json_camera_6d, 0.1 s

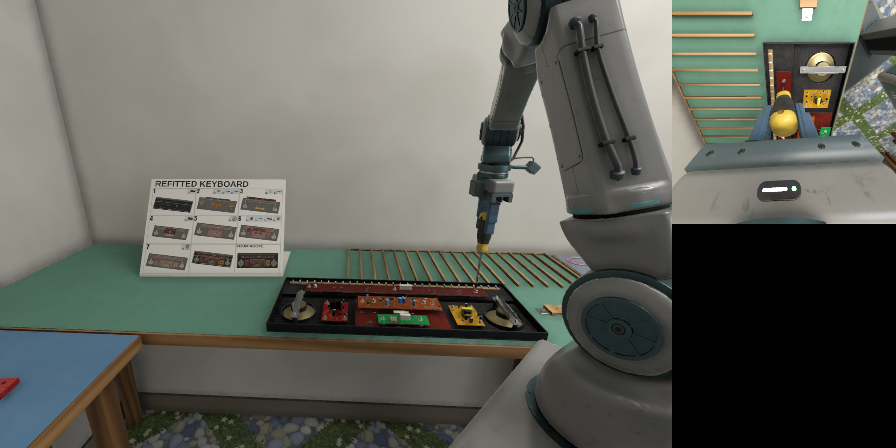R 364 6 793, -1 95 30, 4 30 -95, 32. Base. Camera 445, 1 -95 -30
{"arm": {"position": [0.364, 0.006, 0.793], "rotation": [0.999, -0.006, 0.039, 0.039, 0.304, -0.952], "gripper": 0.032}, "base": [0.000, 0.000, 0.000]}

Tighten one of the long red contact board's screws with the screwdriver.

{"arm": {"position": [0.364, 0.006, 0.792], "rotation": [0.832, -0.168, 0.529, 0.555, 0.263, -0.789], "gripper": 0.022}, "base": [0.000, 0.000, 0.000]}
